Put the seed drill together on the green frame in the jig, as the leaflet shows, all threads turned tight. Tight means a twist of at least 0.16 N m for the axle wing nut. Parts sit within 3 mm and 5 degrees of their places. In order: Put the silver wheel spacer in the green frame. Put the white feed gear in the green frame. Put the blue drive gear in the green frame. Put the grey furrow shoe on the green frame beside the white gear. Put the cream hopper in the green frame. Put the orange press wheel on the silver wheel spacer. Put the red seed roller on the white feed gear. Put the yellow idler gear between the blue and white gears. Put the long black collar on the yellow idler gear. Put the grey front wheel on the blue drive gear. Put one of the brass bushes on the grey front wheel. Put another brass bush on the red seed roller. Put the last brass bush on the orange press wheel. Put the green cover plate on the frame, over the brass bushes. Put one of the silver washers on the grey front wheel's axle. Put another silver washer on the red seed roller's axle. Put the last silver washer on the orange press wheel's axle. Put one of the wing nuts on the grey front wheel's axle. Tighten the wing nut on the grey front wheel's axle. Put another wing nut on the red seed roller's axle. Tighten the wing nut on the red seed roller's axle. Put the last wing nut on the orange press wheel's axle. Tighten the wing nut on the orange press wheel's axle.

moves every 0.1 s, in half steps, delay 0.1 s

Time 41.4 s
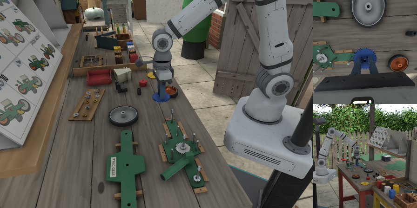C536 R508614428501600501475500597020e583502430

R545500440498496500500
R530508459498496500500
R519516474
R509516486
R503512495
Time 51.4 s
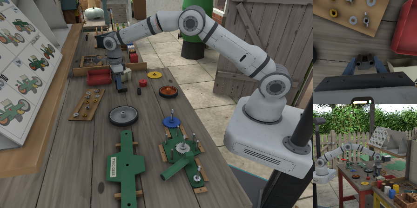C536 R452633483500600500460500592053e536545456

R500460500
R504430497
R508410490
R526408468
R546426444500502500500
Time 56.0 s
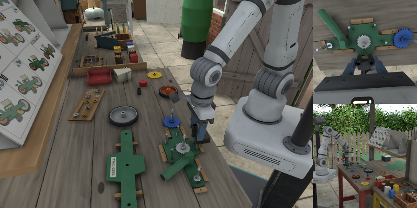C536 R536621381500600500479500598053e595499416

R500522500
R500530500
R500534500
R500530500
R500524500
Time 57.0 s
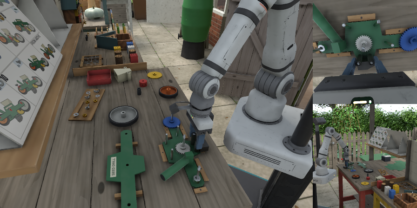C536 R536631381500600500479500598053e588502412

R500500500500500500511
hold
hold
hold
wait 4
R500484500
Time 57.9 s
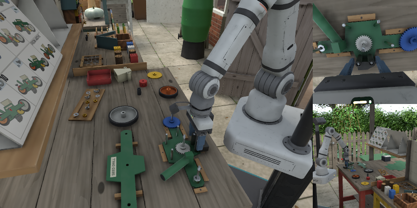C536 R536631381500600500479500598064e588502412

R500464500
R499438504
R494426511500500500540
R479444537500500500540
R465472567500498500540
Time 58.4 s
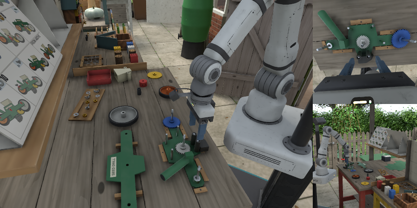C536 R535618383500600500479500598064e595499417

R451490588500496500540
R447496599502496500537
R445500601502496500500
R445502601502496502500
R446502603500496502500
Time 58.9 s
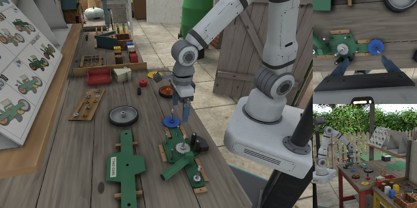C536 R522616407501600500476501597103e593499423

R446502603500496500500
R444500604502496500500
R444502604502496502500
R444502604502496502500
R444500604502496500500
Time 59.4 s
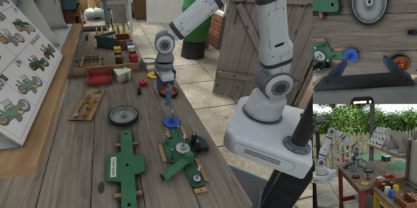C536 R507616434500600499473501596109e583502430

R444500604502496500500
R445502601502496502500
R445502601502494502500
R445500601
R446500603500496500500
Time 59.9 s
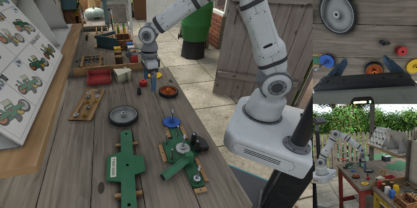C536 R492616460500600500468500595109e570508440

R445500601500496500500
R445500601500496500500
R445500601502496502500
R447500601502496502500
R447500601502496500500
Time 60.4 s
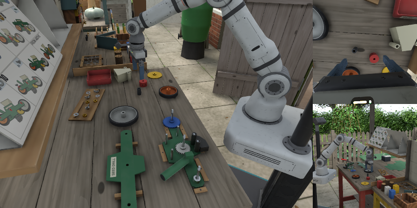C536 R477616488500600500465500594109e557519454

R445500601500496500500
R447502599500496502500
R450500592500496502500
R455502581
R467512560
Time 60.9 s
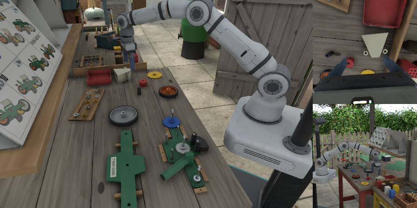C536 R463616513501600499461501592109e545539469

R481520537502498502500
R491518516
R495514505
R498508502
hold
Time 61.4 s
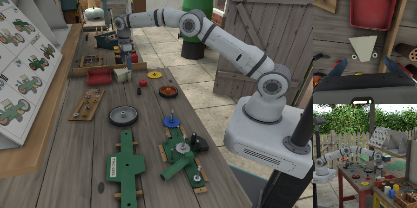C536 R459621520500600500460500592109e540551474

hold
hold
hold
R502510498500500500492
R502524498
R500536500
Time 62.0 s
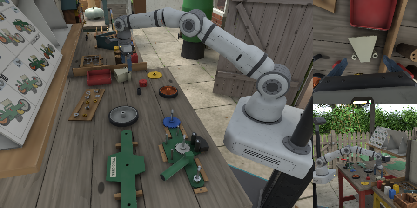C536 R460623520500600500461500592109e540551474

R500540500
R502538500
R500530500500500500500
R500520500
R500512500
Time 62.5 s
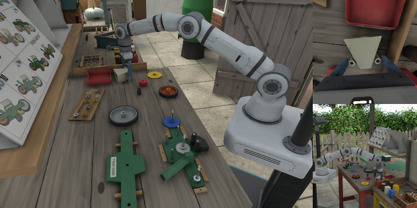C536 R460632520500600500461500592101e539554475

hold
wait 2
R500500500500500500493
hold
hold
R500498500500500500493
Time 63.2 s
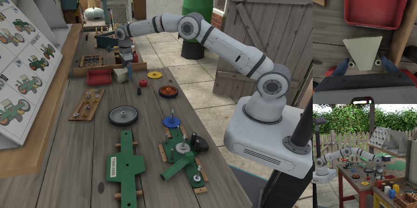C536 R460633520500600500461500592094e538554475

hold
R500500500500500500493
hold
hold
R502498500
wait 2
